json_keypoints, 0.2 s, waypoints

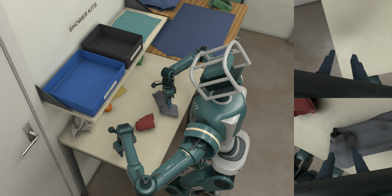R 328 -139 834, -16 24 -96, 54 -79 -29, 40. L 397 289 888, 6 -3 -100, -43 -90 0, 38. Base. Camera -55 982 2255, 28 -59 -76, -91 -41 -1
{"right": {"points": [347.3, -168.2, 949.2, 311.6, -115.7, 843.1, 344.0, -163.0, 825.7]}, "left": {"points": [389.1, 292.8, 1007.5, 384.2, 262.3, 887.9, 409.2, 315.0, 887.7]}, "base": [0.0, 0.0, 0.000]}

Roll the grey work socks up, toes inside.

{"right": {"points": [335.4, -149.9, 960.6, 308.8, -109.9, 846.6, 340.3, -159.9, 837.4]}, "left": {"points": [389.2, 292.9, 1007.4, 384.3, 262.4, 887.8, 409.3, 315.1, 887.6]}, "base": [0.0, -0.2, 0.000]}
